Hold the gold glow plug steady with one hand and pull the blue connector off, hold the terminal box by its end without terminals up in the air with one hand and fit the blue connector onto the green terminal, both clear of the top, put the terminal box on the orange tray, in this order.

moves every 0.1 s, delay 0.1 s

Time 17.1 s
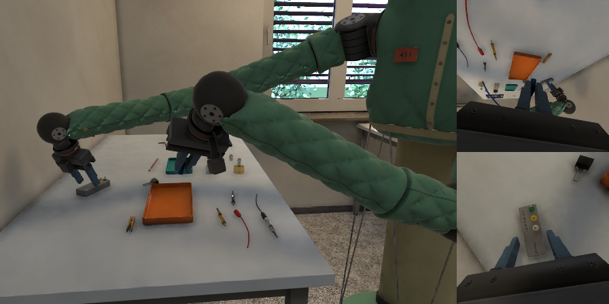C513 R388594503517589542592500462056e484527550 L473553419462572558408476471010e610565391

R503506502
hold
hold
R502498500500500500460
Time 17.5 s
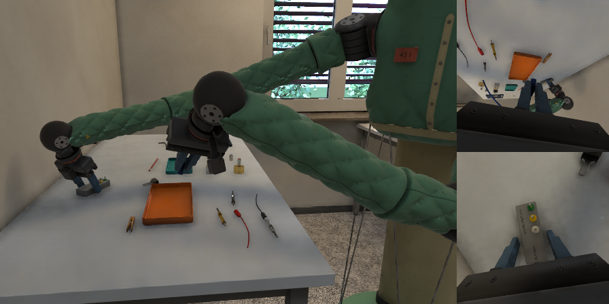C513 R388598504517589542592500462056e485528550 L473553419463572558408476471010e610565391

R502498500500500500460
R502497500500500500460
R502497500499501500460
hold
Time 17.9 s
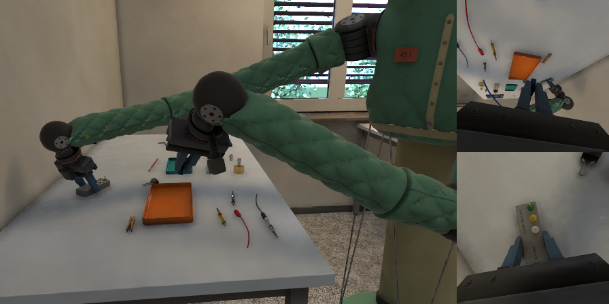C513 R388598503517589542592500462040e485528550 L473553419463572558408476471010e610565391

R503498500500500500500
R503498500
hold
hold
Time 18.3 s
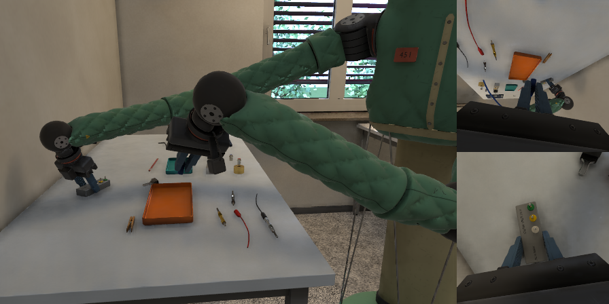C513 R388598503518589542592500461040e485528550 L473553419463572558408476471010e610565391

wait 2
R506485497
R510472495500498501500
R512465494500492501500
R513464493501487501500
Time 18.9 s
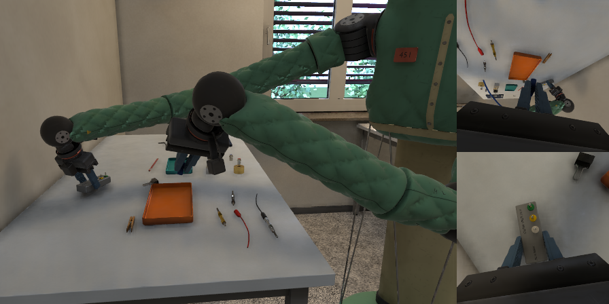C513 R390593502516589542593501463040e485527554 L473553419463572558408476471010e610565391

R514468491502483502500
R515476489502482502500
R518483488501483501500 L501499499
R520486487501483501500
